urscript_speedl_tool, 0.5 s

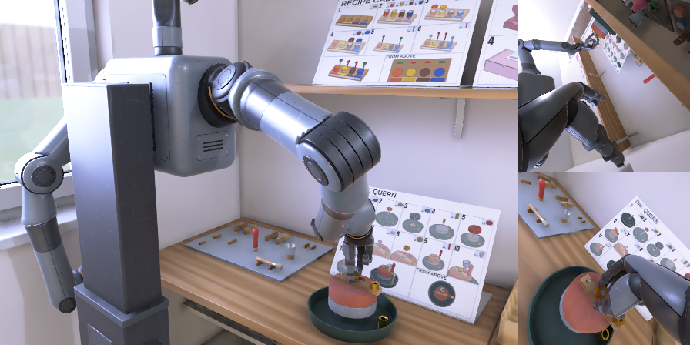R 237 485 971, 1 100 0, 39 0 92, 25, tips 17 26 124, 25 68 125, 6 67 125, -13 40 66. L -373 500 1178, 33 -32 89, -89 22 41, 96, tips 17 13 122, 29 -106 123, 6 -107 125, -18 -107 121. Base. Camera 614, 0 23 97, 100 0 0

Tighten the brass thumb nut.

speedl(in_tool([0.000, 0.002, 0.003, -0.01, 0.02, 1.10]), a=5) # right
rq_move(244) # right
set_thumb([0.001, 0.024, -0.008]) # right
set_index([-0.002, -0.011, -0.004]) # right
set_middle([0.000, -0.012, -0.005]) # right
set_ring([0.000, 0.000, -0.006]) # right
speedl(in_tool([0.000, 0.000, 0.000, 0.00, 0.00, 0.00]), a=5) # left
rq_move(0) # left
set_thumb([0.000, 0.000, 0.000]) # left
set_index([0.000, 0.000, 0.000]) # left
set_middle([0.000, 0.000, 0.000]) # left
set_ring([0.000, 0.000, 0.000]) # left
set_base([0.000, 0.000, 0.000])
